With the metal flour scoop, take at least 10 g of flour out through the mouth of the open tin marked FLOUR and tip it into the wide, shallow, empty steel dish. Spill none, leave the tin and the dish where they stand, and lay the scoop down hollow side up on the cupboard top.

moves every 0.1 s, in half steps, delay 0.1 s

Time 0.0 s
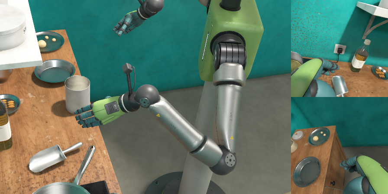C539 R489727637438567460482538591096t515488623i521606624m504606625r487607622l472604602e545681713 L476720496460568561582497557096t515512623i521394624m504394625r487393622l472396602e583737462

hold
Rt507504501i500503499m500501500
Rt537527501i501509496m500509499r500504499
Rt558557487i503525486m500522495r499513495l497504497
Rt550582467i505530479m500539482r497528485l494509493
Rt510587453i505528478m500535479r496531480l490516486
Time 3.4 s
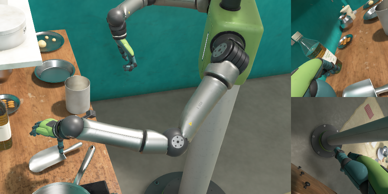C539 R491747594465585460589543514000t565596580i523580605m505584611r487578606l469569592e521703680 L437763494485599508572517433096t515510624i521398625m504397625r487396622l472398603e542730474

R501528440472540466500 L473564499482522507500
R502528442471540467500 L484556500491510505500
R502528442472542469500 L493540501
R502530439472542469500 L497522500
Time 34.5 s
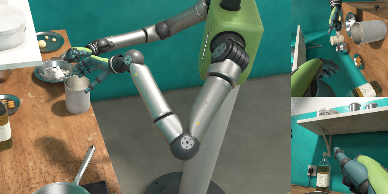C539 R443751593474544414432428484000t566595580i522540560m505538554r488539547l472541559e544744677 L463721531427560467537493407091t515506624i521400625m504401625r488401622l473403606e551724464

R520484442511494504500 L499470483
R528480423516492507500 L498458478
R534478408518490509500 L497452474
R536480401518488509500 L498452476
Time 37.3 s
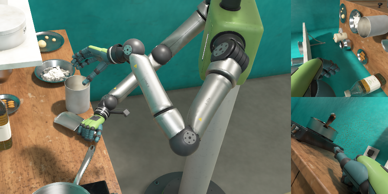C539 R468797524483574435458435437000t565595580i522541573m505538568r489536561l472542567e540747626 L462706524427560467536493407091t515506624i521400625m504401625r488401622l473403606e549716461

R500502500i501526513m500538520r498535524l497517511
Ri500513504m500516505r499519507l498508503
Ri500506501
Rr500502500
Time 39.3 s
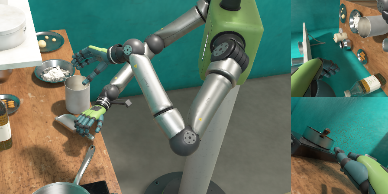C539 R471780522482575436457435437000t564595580i523580605m505584612r487579606l468569591e530739638 L462706524427560467536493407091t515506624i521400625m504401625r488401622l473403606e549716461

R553430506
R541446503
R527466501
R513484500
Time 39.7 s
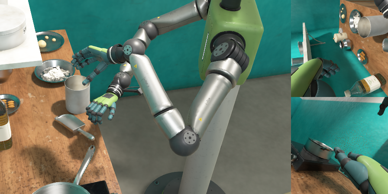C539 R482765523482575436457435437000t564595580i523580605m505584612r487579606l468569591e523729649 L463706524427560467536493407091t515506624i521400625m504401625r488401622l473403606e549716461

hold
R500498500
hold
hold
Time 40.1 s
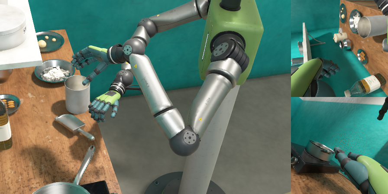C539 R483763523482575436457435437000t564595580i523580605m505584612r487579606l468569591e523727650 L462706524427560467536493407091t515506624i521400625m504401625r488401622l473403606e549716461

hold
hold
hold
hold
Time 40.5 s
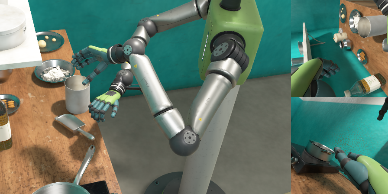C539 R483762523483575436458435437000t564595580i523580605m505584612r487579606l468569591e523727650 L463706524427560467536493407091t515506624i521400625m504401625r488401622l473403606e549716461

hold
hold
hold
hold
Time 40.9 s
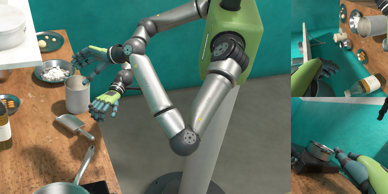C539 R483762523483575436458435437000t564595580i523580605m505584612r487579606l468569591e523727650 L463706524427560467536493407091t515506624i521400625m504401625r488401622l473403606e549716461

done
